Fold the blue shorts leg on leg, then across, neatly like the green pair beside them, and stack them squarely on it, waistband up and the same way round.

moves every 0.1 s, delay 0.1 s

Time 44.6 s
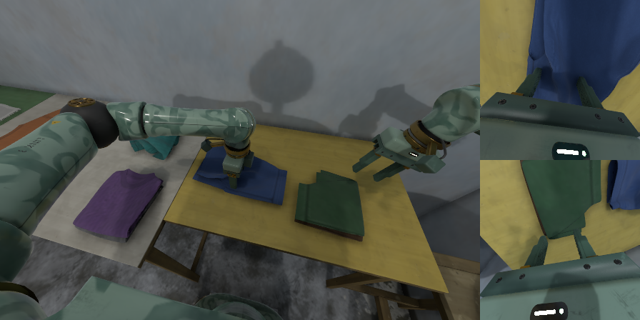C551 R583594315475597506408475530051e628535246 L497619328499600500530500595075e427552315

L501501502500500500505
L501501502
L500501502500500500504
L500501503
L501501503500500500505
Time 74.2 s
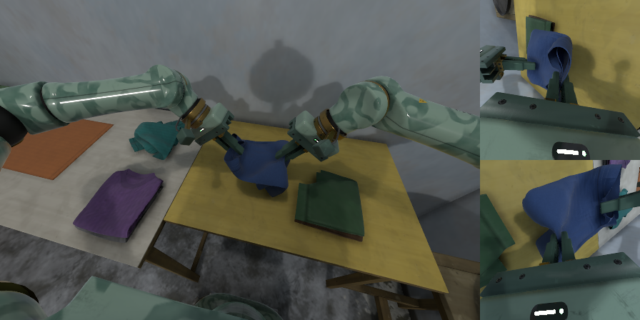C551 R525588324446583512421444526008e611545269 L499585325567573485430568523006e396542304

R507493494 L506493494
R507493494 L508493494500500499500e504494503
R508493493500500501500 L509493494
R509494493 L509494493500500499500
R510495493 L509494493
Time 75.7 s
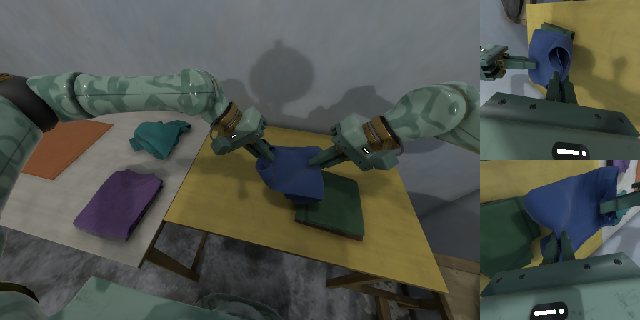C551 R544584314443581513423442526008e624543253 L518581316569571485433570523006e408539311

R518505494 L519505493499500498500
R518506494501500501500 L518506494
R518507494 L517507495
R517508494 L517508495500500499500
R516508495 L516509494
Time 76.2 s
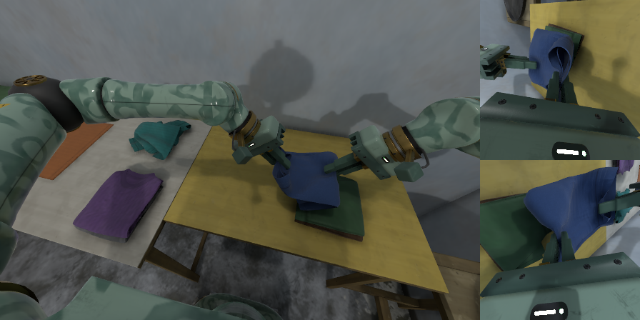C551 R554588311442581513423441525008e628544245 L529584313570570484434572523006e417542314

R515509496 L515510495500500498500
R515510495500500501500 L514510495
R514510495 L513510496
R513509496 L513510496
R511509496 L512510496500500499500
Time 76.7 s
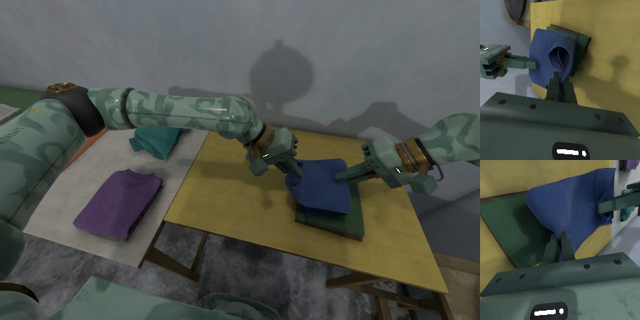C551 R562593309441580513424440525008e630546238 L536590310571568484435573522006e424545316

R511509496 L511509496
R510509496 L509509497500499499500
R509509497 L509509496500499499500e508503501
R508508497 L508509497500500499500
R507508497 L507508498
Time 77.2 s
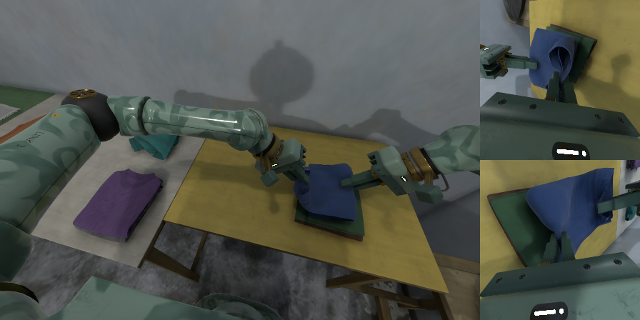C551 R567597307442580513424440525008e631547235 L542595308572568484436574522006e430549316

R506507497 L506507498500500499500
R505506498 L505506497
R503503499
L501501499
hold
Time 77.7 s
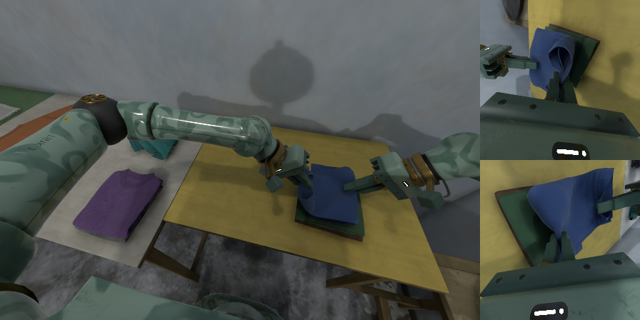C551 R570601306442580513424440525008e632547233 L545599307573567484437574522006e432551316

hold
R502502499 L502502499
R504504498 L503504499
R506506498 L505506498500500499500
R506507498 L506507498
R506508498 L506509498500500499500
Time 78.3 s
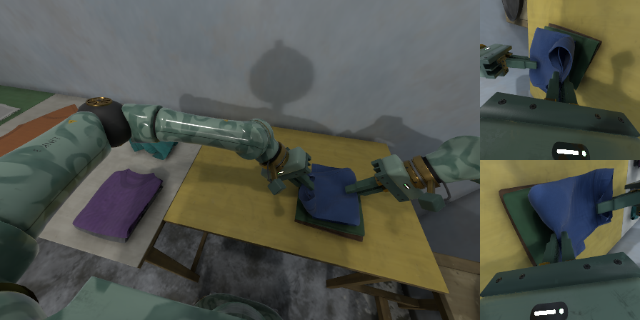C551 R572603306442580513424440525008e632548232 L546601307573566484437575522006e434552316

R505508498 L505509498500500499500
R505507498 L505509498
R505507498 L505508498500500498500
R504506498 L504508498
R503505499 L503507499
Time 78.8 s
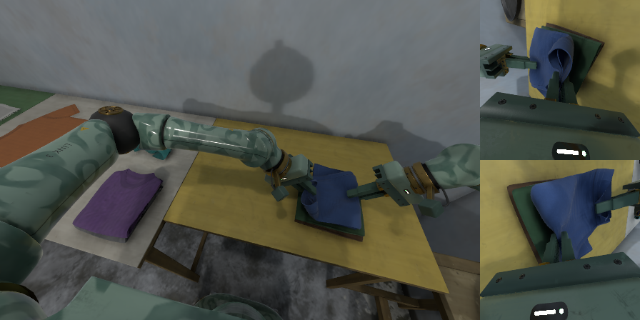C551 R575607305442580513424440525008e632549230 L549605306574565484438576522006e437557315

R502504499 L502505499500500499500
R501503499 L502504499
hold
R500500500
R500500500
hold
R500500499
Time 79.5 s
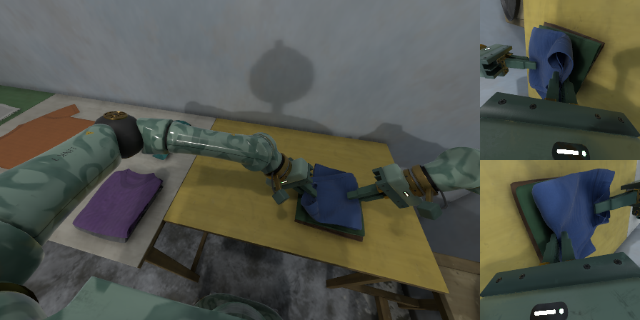C551 R576609305442580513424440525008e632549230 L550608306575564484439576522006e437559314

L500500499499500499510
L500499499499500498500
L500498500499500497500
L500498500499500496500
L500498499499500496500
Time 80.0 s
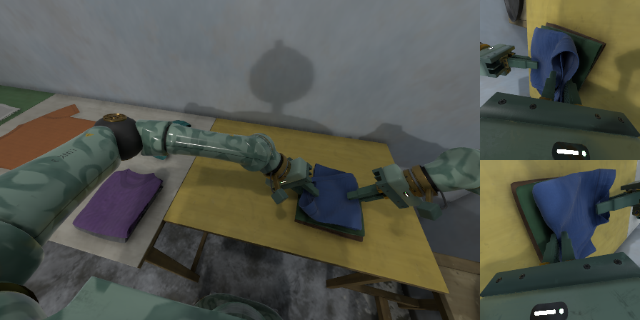C551 R576610305442580513424440525008e632550230 L550608306577562483442578521016e437560314

L500498499499500496500
L500497500499500495500
L499498500499500495500
L497499500500500495500
L495499501499500495500
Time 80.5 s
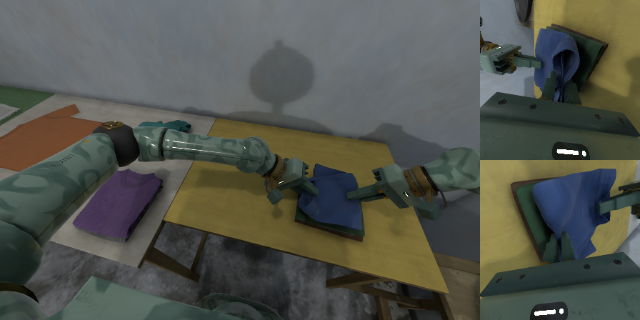C551 R576610305442580513424440525008e632550230 L550607306581555482448583519016e434564312

L492500502499500496500
L491500502499500497500
L490501502500500498500
L489501502500500499500
L489501503500500500497
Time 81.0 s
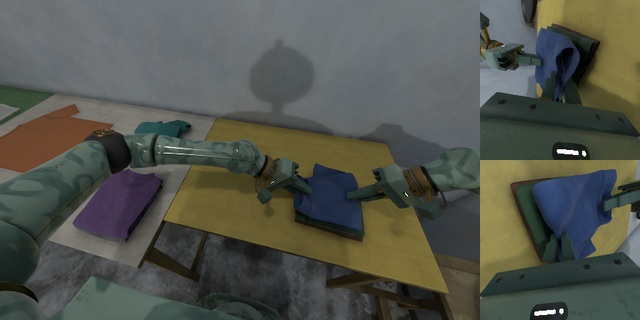C551 R576610305442580513424440525008e632550230 L546607307585550481453586519017e428567310

L489501503500500500509
L489500503
L489500502
L490500502500500501500
L490500502
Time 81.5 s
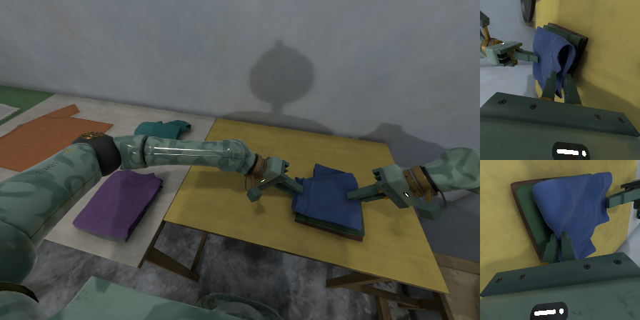C551 R576610305442580513424440525008e632550230 L540608309585550482453586518016e423568309

L491499502500500502500
L492499502501500502500
L494499502501500502500
hold
hold
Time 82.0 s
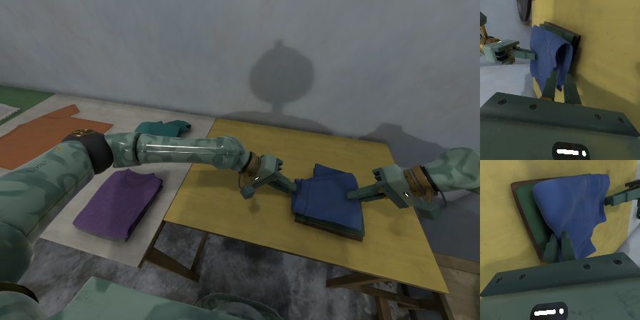C551 R576610305442580513424440525008e632550230 L536608310583553482450585519016e419566309

hold
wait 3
L496497501500500501503
R501499499 L491494502501500503505
R501499499500500499500 L488491504501500504500
R501499499 L486489504501500505505
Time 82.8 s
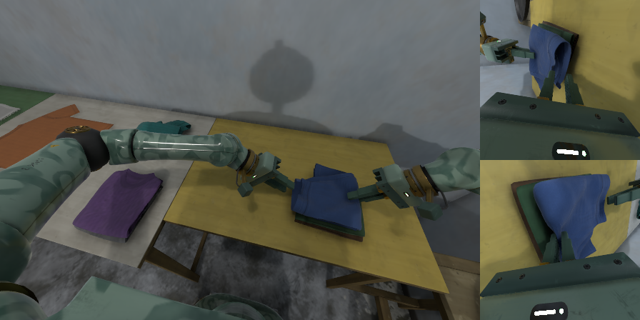C551 R576609305442580513424440525008e632549230 L534606311581555483448583520021e418564309

R501499498500500499500 L485487504501500507500e492477505
R502499498500500499500 L483484504502500508506e493472505
R502499498500500498500 L483481504502500510500
R501500498 L482479503502500511507
R501500498 L483478503503501513500
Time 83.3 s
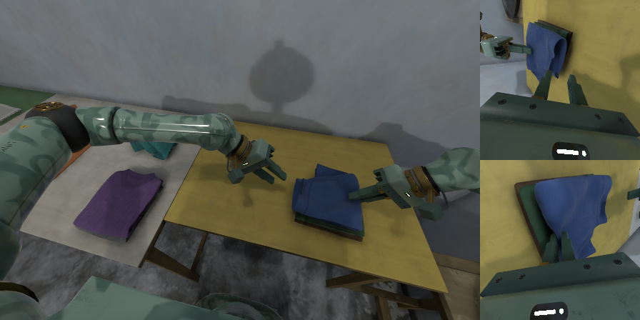C551 R577610304444581513422442525008e632549230 L526600314574565484438576521032e414552312

R502500498499500499500 L484477503503501514506
R502499498 L485477503503500513500
R502499499500500499500 L486478502503500513505
R501499499500500499500 L488480502502500512500
R501499499500500499500 L491483502502500510500
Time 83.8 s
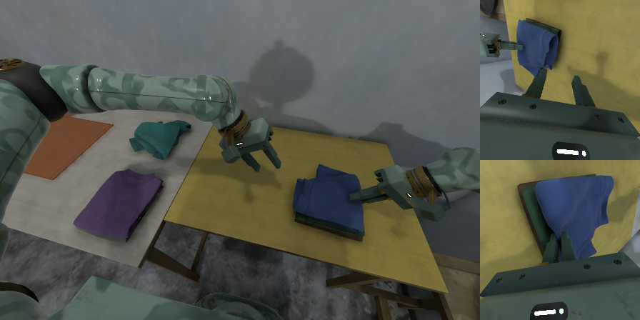C551 R578610304445583512421444525008e633549229 L517587316555583488421556525050e414535314

L494490501501500506500
hold
hold
hold
hold
R499499500500500500514
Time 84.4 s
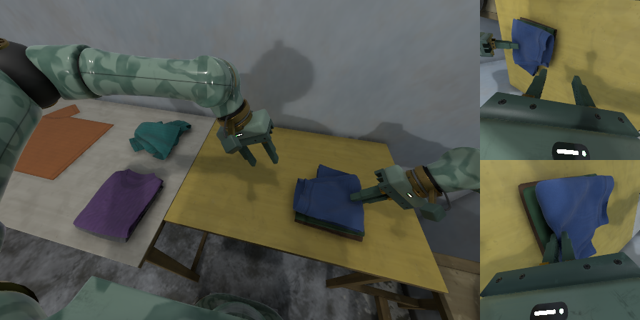C551 R578610303446583512421444526008e633549229 L515584316549587489417550526050e416529314

R498499500
R498498500499501500500
R498498500
R498498500499502500500
R499498500499502500500
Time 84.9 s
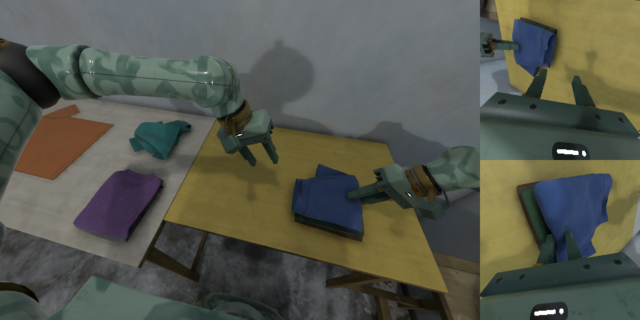C551 R577609304446583512421445527022e632549230 L515584316549587489417550526050e416529314

R502497499498503500500
R505498498498503500500
R508498497498504500500
R511498496497504500500
R512498495496505499500
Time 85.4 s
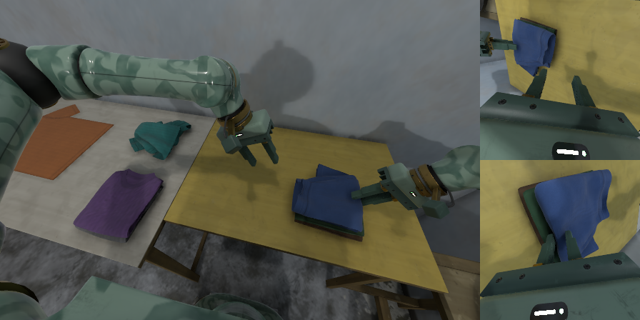C551 R579608303446583512423445533022e633548229 L515584316549586489417550526050e416529314

R512498496496505499500
R512498496497504499500
R513497496497504499500
R512496496497504498500
R511495496497504498500
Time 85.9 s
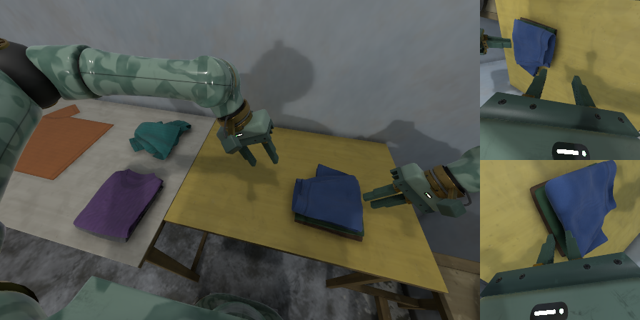C551 R586607301449585511425449544022e634546226 L515584316549586489417550526050e416529314

R510494496498503498500
R509493497499502498500
R507493497499501498500
R506494498499501498500
R503496499
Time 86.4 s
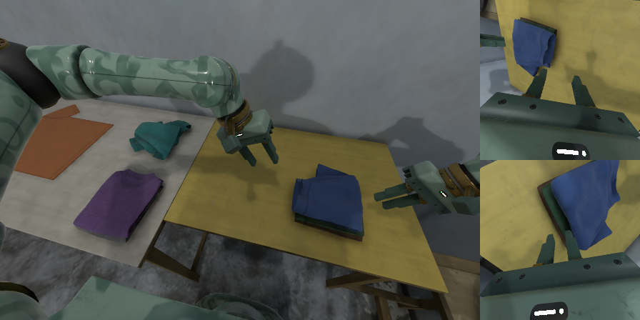C551 R591604299453587511426454548022e634544223 L515584316549586489417550526050e416529314

hold
hold
R501494498499500499509 L494496499501500502506
R502488496499500497521 L488493499501500504515
R503482495499500495500 L483490499501500505500
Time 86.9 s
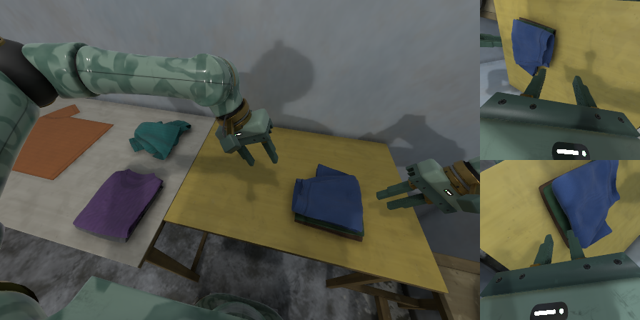C551 R592602299454588510425455549042e634544223 L513583316547587490416548526065e415528313

R503480494499500494515 L481488499501500506510
R504478493499500494500 L478486499502501507500
R505476493498500494516 L476485499502500508511
R505474493498500493500 L474484498502500509500
R504474493498500493515 L473484498501500509510
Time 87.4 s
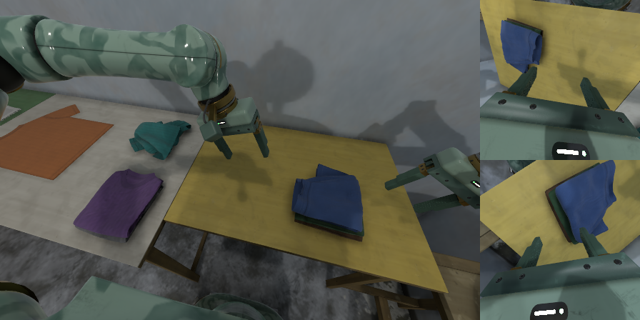C551 R594592296463592509422464550074e635540221 L504577316538592492412539527086e411521311

R505474493498499493500 L474484499501500508500
R505475493498499493513 L475485499502500508509
R504476493499500494500 L477486499502500508500
R504479494499500494508 L479487499501500507506
R504482495499500495500 L482488499501500506500
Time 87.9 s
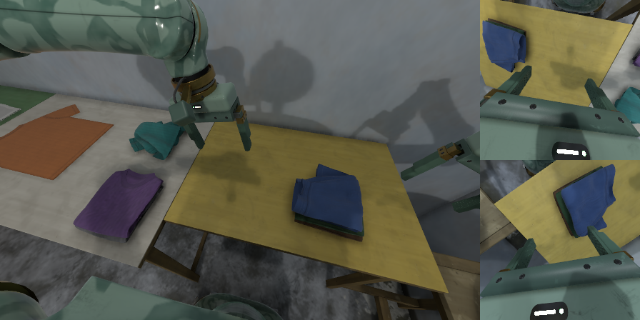C551 R597577292475597506417476551110e635536221 L489568315523597496407523528110e405512306

R502486496499500496500 L485490499501500505500
R501491498 L492495499
L497498499
L500500500500500501500
hold
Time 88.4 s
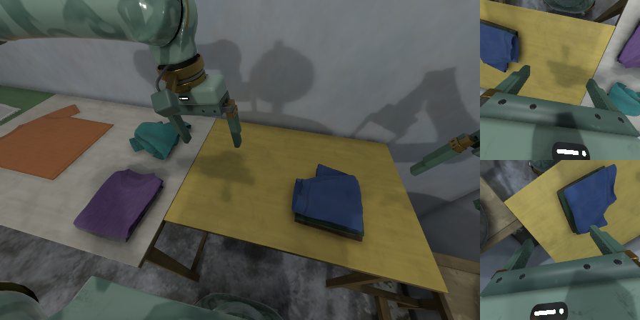C551 R598572291480598505416480551110e635534222 L484565315518598496406518528110e403509303

hold
hold
hold
hold
hold
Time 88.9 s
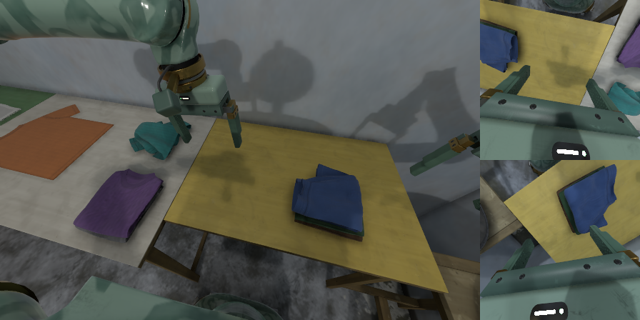C551 R598572291480598505416480551110e635534222 L484565315517598496406517528110e403509303

hold
hold
hold
hold
hold
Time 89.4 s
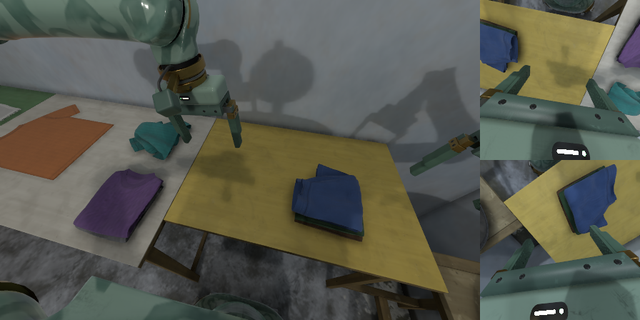C551 R598572291480598505416480551110e635534222 L484565315517598496406517528110e403509303

done
